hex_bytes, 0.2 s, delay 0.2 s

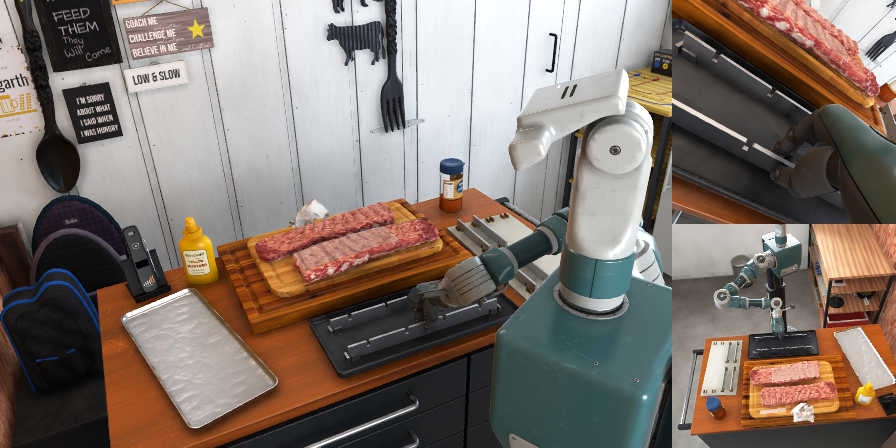R 132 798 972, -10 99 6, -33 -9 94, 0, tips 14 38 125, 24 53 126, 5 53 126, -10 43 56, -22 42 51. Base. Camera 826, -4 48 88, 100 8 0

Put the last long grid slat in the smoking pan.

800800800800800800F737FF7D18038048207F580182D801800800800800800800800800800
